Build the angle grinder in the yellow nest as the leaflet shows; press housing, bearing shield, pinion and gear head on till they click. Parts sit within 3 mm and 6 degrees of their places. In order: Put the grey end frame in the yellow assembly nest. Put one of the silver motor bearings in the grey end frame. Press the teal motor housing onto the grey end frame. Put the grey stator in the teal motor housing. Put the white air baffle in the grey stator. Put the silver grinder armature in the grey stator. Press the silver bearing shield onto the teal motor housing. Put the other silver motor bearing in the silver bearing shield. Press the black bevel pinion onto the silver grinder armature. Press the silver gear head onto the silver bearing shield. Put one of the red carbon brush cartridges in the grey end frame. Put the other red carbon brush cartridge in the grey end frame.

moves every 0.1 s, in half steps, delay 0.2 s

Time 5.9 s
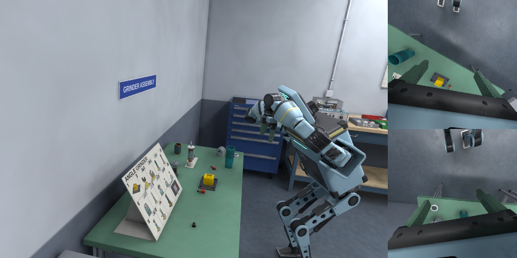C517 R638634655500600500512500401110e622614721 L608610577499600500511500401110e649591523

hold
B503501499
B510504495
B519509489
B529514483
B539517479
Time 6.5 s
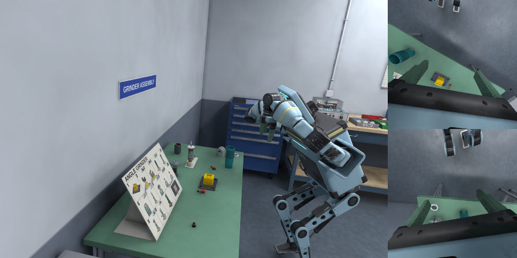C517 R635633654500600500510500401110e619614721 L604609577499600500510500400110e644591522

B547520475
B552523471
B557525468
B560526467
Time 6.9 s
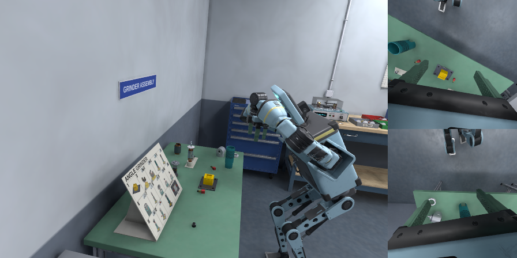C517 R619634650500600500503500400110e608614718 L581610575499600500502500400110e618591518

B562526466
B562526466
B561526466
B558524468
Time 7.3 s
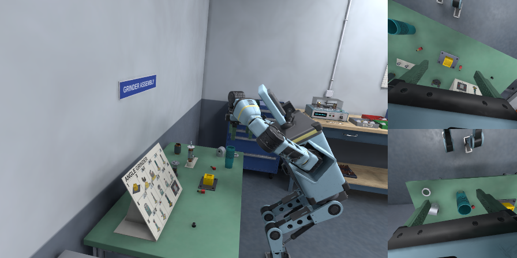C517 R596634647500600500493500400110e592614716 L551610576500600500492500400110e582591515

B553522471
B546520474
B538517478
B530513483
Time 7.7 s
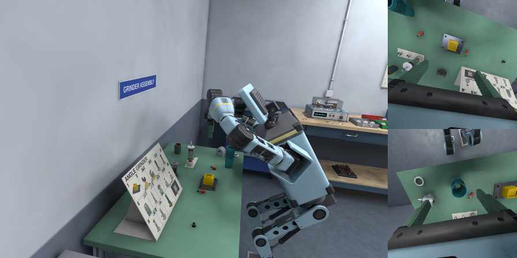C517 R577634647500600500485500401110e581614715 L527610580500600500484500401110e557591516

B521510489
B511505494
hold
hold
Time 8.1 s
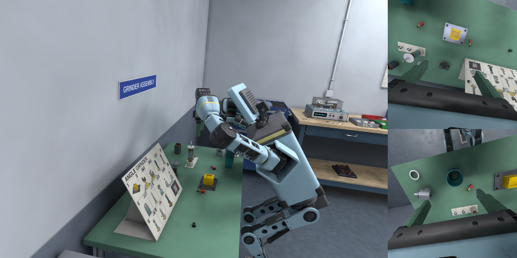C517 R567634647501600500480500402110e573614715 L513610582500600500480500402110e537591518

hold
hold
hold
hold
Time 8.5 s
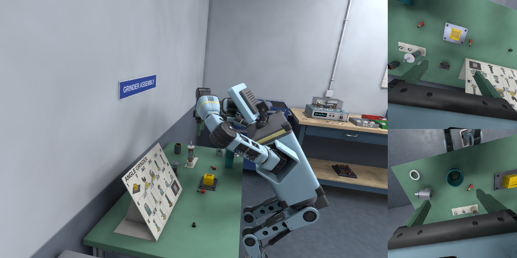C517 R568634647500600500480500402110e573614715 L515610583499600500480500402110e537591518

hold
R492494506500510500500e512484508 L491516503500500500480e501500498
R480486513500522500500e524468518 L479536506e501500498
R464474523500536500500e535454523 L465562513500502500500e491516502
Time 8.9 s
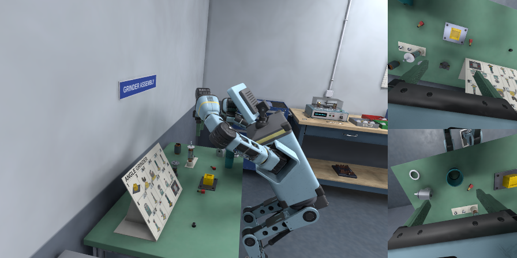C517 R567633648500600500477500403110e574612716 L514611583500600500480500402102e537591518

R451466531500550500500e544442521 L453580517e481534507
R436456541500566500500e551430517 L446596522500504500500e475546514
R426448547499576502500e541440508 L441604522e476550518
R421444550499582502500e520458496 L441606524500502500500e477550522
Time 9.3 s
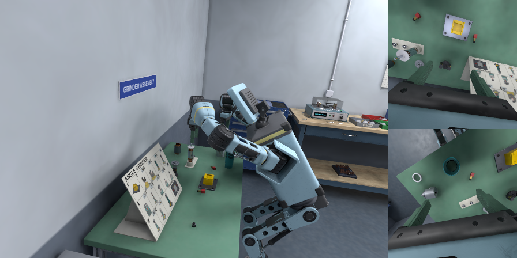C517 R557626654501600500444501417110e582600720 L504627586500600500478500402090e534598519

R420446552499582502500e505470489 L441604522500502500500e479552527
R423450555500582500500e500474485 L439604522500504500500e483550530
R431454559500584500500e501474484 L441604522
R443464565502584501500 L446598522
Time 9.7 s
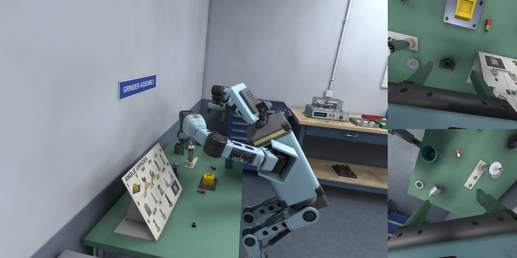C517 R540615665501600499407500464110e585592718 L491650591501600500476500403090e529608526

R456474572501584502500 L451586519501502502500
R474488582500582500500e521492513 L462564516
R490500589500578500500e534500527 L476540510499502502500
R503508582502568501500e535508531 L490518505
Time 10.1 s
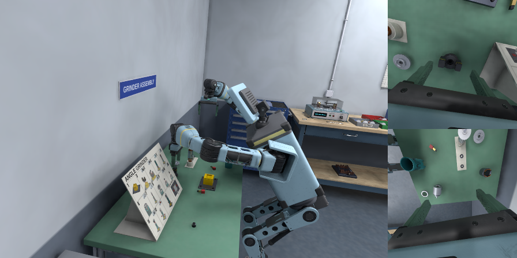C517 R530609681501600499403501526110e587589718 L481668595500600500475500403090e527618533

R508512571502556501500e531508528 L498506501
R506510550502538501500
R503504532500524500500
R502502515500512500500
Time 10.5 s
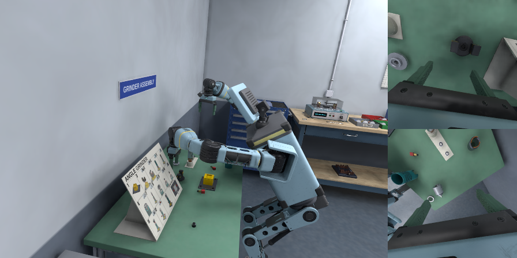C517 R531611696500600500422500563110e594591723 L479671595500600500474500403090e526619534

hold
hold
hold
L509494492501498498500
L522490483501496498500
